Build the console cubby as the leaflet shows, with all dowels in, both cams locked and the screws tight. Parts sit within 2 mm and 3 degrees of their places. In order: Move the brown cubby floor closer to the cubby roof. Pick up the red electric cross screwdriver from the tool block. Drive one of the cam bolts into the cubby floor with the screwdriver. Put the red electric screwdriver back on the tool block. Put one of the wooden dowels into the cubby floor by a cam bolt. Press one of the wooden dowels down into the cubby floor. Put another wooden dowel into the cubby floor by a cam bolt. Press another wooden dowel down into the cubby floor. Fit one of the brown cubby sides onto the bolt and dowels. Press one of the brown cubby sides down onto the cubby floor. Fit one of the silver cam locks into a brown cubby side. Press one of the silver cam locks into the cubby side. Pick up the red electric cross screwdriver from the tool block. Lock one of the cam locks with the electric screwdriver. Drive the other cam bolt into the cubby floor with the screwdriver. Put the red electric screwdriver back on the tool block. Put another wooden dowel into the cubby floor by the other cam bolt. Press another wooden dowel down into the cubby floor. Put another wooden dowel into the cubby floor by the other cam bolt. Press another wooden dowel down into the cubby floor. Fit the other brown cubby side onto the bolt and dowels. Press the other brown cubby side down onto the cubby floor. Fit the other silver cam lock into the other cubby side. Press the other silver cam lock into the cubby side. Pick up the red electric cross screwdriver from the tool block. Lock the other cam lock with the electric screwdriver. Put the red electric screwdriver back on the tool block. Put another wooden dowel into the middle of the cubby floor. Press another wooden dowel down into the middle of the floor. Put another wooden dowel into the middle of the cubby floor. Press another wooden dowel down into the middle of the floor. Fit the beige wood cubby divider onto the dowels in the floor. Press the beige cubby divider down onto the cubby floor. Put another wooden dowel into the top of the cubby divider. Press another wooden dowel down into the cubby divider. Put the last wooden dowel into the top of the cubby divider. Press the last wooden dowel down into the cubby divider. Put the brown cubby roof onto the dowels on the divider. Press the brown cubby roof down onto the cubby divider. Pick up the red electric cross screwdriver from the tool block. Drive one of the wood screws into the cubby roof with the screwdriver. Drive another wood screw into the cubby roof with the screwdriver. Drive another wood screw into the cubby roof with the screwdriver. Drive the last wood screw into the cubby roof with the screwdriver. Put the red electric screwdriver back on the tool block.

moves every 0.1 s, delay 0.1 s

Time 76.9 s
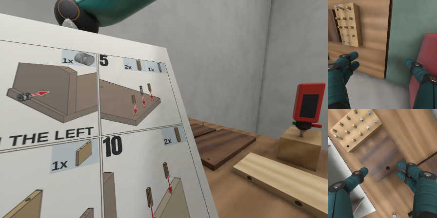C508 R440518313475597500499500600066t500458647i512541648m488541648e519425318 L361518279527594519422533447101t500559645i512442647m488442647e377442203

Rt500476497i500524497m500524498
Rm500515497
Rt500494498
Rt500499499
Rt500502500i500499500m500499500
